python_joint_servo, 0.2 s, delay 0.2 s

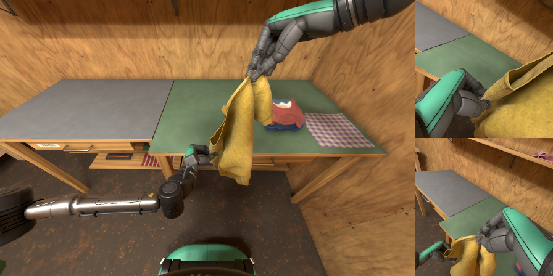R joints 94 65 -55 123 95 -68 45, 437 -100 1171, -3 41 -91, 91 39 15, 0, tips 17 41 124, 21 53 127, 3 47 125, -12 47 122, -28 49 109. L joints 52 45 -87 132 -22 -70 157, 431 -20 903, 48 -76 -44, -85 -53 1, 0, tips 15 -37 125, 22 -49 125, 2 -50 126, -13 -47 122, -28 -49 110. Torso joints 243. Base. Head 0 40. Camera 139 0 1294, 68 0 -74, 0 -100 0
right.servo_j([1.643, 1.128, -0.967, 2.144, 1.660, -1.190, 0.777])
right.gripper.move(0.000)
right.move_thumb(0.017, 0.041, 0.124)
right.move_index(0.021, 0.053, 0.127)
right.move_middle(0.003, 0.047, 0.125)
right.move_ring(-0.012, 0.047, 0.122)
right.move_little(-0.028, 0.049, 0.109)
left.servo_j([0.900, 0.778, -1.525, 2.305, -0.383, -1.224, 2.736])
left.gripper.move(0.000)
left.move_thumb(0.015, -0.037, 0.125)
left.move_index(0.022, -0.049, 0.125)
left.move_middle(0.002, -0.050, 0.126)
left.move_ring(-0.013, -0.047, 0.122)
left.move_little(-0.028, -0.049, 0.110)
torso.move(0.243)
base.move(0.000, 0.000, 0.000)
head.move(0.001, 0.701)

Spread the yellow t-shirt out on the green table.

right.servo_j([1.645, 1.113, -0.979, 2.128, 1.629, -1.200, 0.788])
right.move_thumb(0.019, 0.072, 0.109)
right.move_index(0.019, 0.031, 0.116)
right.move_middle(0.005, 0.039, 0.120)
left.servo_j([0.992, 0.874, -1.499, 2.327, -0.221, -1.117, 2.605])
left.move_thumb(0.019, -0.071, 0.108)
left.move_index(0.018, -0.030, 0.116)
left.move_middle(0.005, -0.040, 0.120)
